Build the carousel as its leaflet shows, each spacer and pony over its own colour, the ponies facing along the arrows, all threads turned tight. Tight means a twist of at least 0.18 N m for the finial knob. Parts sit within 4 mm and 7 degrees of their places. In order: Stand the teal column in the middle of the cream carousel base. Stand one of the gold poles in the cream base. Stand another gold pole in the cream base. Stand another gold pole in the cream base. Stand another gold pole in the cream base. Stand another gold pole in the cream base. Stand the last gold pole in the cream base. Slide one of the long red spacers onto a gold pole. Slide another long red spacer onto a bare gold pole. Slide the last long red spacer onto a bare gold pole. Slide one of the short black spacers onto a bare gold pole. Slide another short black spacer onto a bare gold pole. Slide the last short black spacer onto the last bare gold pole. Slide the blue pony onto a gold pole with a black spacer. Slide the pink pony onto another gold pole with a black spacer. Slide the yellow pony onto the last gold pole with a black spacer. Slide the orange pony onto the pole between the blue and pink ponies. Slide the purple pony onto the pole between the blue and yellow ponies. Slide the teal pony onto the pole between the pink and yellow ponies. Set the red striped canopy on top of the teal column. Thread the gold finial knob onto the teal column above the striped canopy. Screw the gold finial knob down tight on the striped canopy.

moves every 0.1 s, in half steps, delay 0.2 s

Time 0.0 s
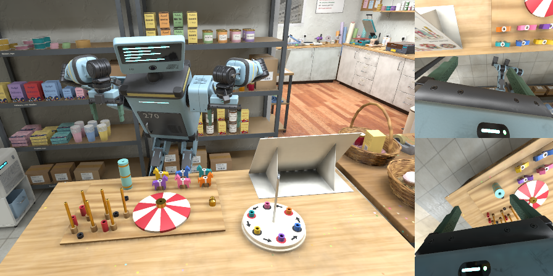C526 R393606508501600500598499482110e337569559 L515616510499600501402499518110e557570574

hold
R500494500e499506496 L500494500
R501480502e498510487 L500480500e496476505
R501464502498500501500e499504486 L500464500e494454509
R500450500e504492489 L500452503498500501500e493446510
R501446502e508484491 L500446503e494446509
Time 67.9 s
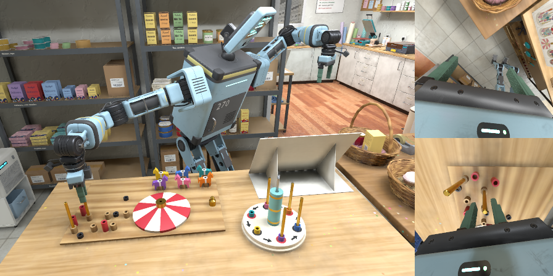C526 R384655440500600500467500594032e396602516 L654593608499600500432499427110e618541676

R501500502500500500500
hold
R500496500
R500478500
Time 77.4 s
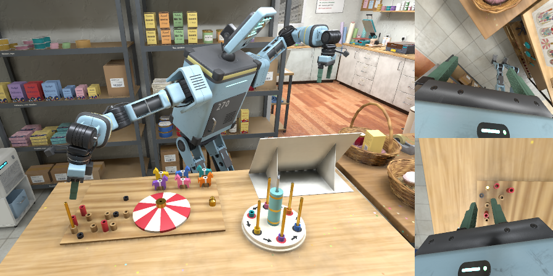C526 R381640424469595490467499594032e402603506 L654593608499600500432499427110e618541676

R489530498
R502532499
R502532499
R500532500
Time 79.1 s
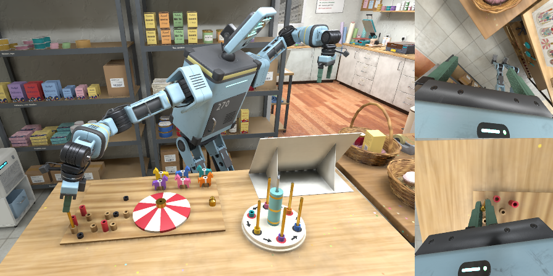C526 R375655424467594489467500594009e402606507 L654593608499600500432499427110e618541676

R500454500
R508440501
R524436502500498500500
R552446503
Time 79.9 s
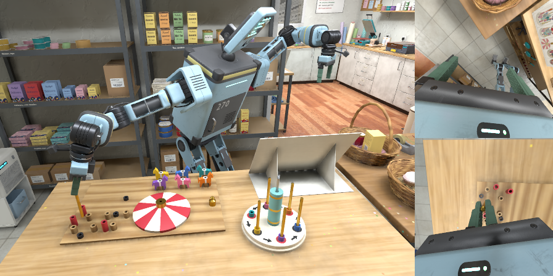C526 R391636426468594487464500593009e401603507 L654593608499600500432499427110e618541676

R606484508502494499500
R606488508502496499500
R607490510502496499500
R607490510500496500500
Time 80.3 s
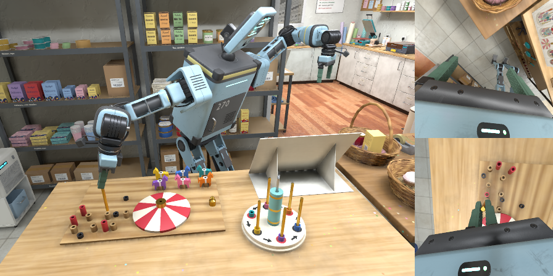C526 R414632428468594486460500592009e403602503 L654593608499600500432499427110e618541676

R607492510500494500500
R609494509500494497500
R606494508500496497500
R606494508502496499500
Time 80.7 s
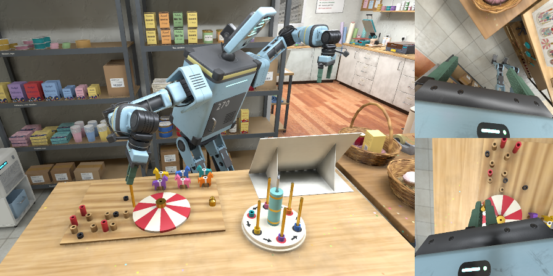C526 R438631430469594485457500590009e408598496 L654593608499600500432499427110e618541676

R607496510500494500500
R606498508500494500500
R606500508
R606500508500496497500
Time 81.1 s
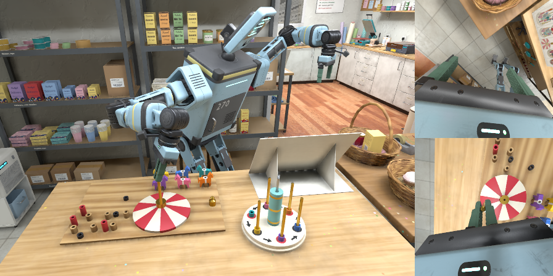C526 R462630432469594484454500589009e417589485 L654593607499600500432499427110e618541676

R606500508500494497500
R604502510500494500500e572458456
R604502510500494500500e577466460
R606506508
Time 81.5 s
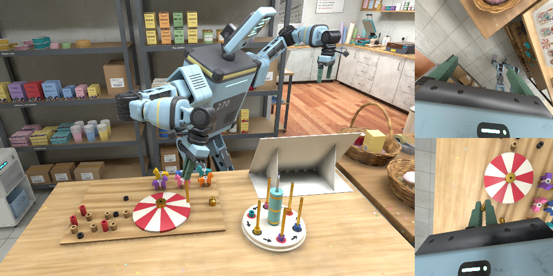C526 R485630434470594483450500587009e431578475 L654593608499600500432499427110e618541676

R608506507500496497500
R606510508500494500500
R604510510500494500500
R604514510499494498500e595490484
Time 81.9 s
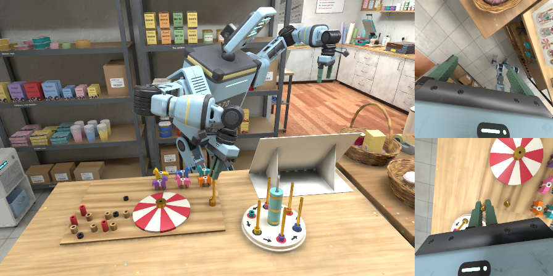C526 R508631436470594482447499585009e452571468 L654593607499600500432499427110e618541676

R603520508499494498500e596498488
R596530508e591508495
R580538507499496498500
R548540504
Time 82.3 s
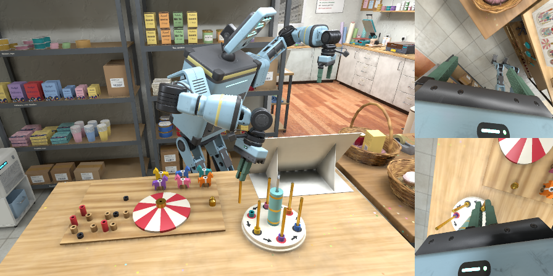C526 R531636438471594481445499583009e473571466 L654593607499600500432499427110e618542676

R518532501
R503522500
hold
hold
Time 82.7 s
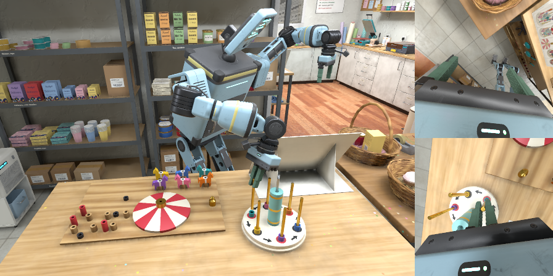C526 R538643439472594481443500582009e480573465 L654593607499600500432499427110e618542676

hold
R500502500
R498506501
R498510501
R500512500
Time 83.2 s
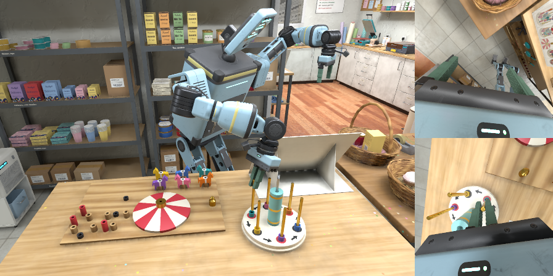C526 R538644439472594481443500582009e480573465 L654593608499600500432499427110e618542676

R500512500
R500512500
R500512500
R500508500
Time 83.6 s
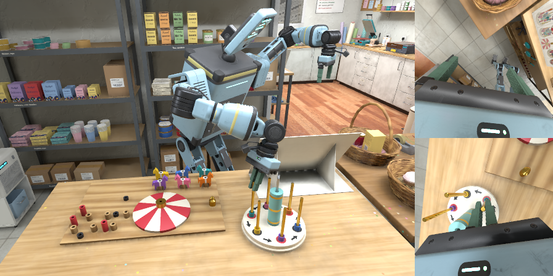C526 R538646439472594481443500582009e480574465 L654593607499600500432499427110e618542676

hold
hold
R500510500
R500518500500500500515
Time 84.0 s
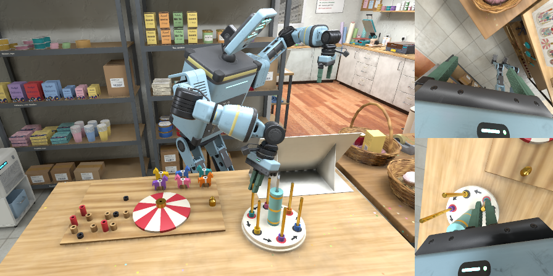C526 R537647439472594481443500582009e480575465 L654593607499600500432499427110e618542676

R500514500
hold
hold
hold
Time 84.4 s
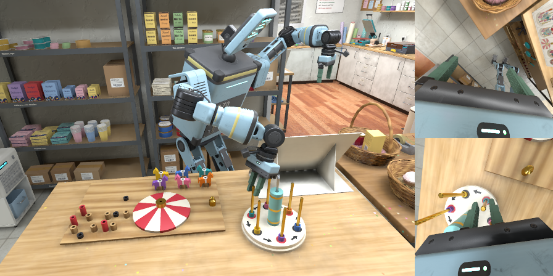C526 R537650439472594481443500582024e481576465 L654593607499600500432499427110e618542676

hold
hold
hold
hold
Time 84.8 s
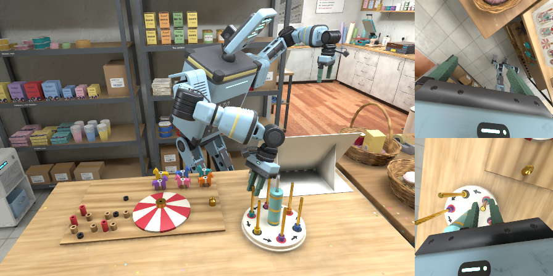C526 R538650439472594481443500582024e481576465 L654593607499600500432499427110e618542676

hold
R499476498
R499454498e491486502
R494440499500498500500e484482502
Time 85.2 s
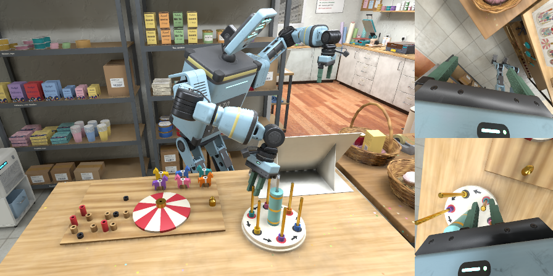C526 R537648439472594481443500582024e481575465 L654593607499600500432499427110e618542676

R483442500
R454456499501496502500
R425474496501494502515
R405490496498492501500
